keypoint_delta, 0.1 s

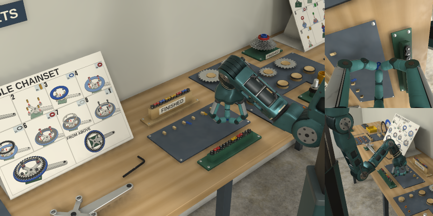R 187 804 1099, 0 100 0, -10 0 -99, 11, tips 0 -14 136, 12 7 136, -12 7 136. Base. Camera 843, -2 56 83, 100 3 0

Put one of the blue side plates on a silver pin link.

R528500469489500494511500506t500501499i499499499m501500499 B500500500
